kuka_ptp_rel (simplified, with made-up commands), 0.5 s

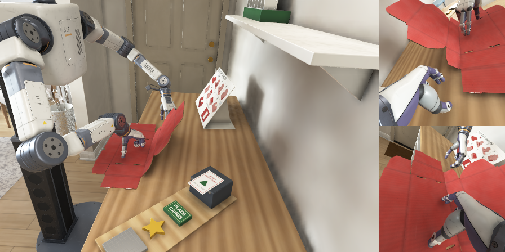R joints 23 35 -75 112 19 -49 20, 334 -9 848, 0 0 -100, 54 84 0, 96, tips 15 -12 123, 24 106 124, 6 106 125, -10 40 66, -21 39 60. L joints 39 61 -73 87 106 -39 -58, 451 292 859, -11 -3 -99, -46 89 2, 55, tips 15 -10 125, 24 -79 125, 6 -80 125, -10 -40 66, -21 -39 60. Torso joints 856. Camera 574 -954 1485, 2 89 -46, 100 1 6

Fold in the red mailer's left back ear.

R: PTP_REL {A1 3.35, A2 0.82, A3 -3.12, A4 -4.78, A5 6.58, A6 6.24, A7 -7.55}
L: PTP_REL {A1 3.99, A2 2.55, A3 -7.91, A4 11.58, A5 -29.84, A6 5.64, A7 48.11}
L: GRIP(49.6)
L: SET_thumb({thumb_x -0.1, thumb_y -0.1, thumb_z 0.0})
L: SET_index({index_x 0.0, index_y 0.4, index_z 0.3})
L: SET_middle({middle_x 0.0, middle_y -0.4, middle_z 0.5})
L: SET_ring({ring_x 0.6, ring_y 0.5, ring_z 0.3})
SET_torso({t1 1.6})
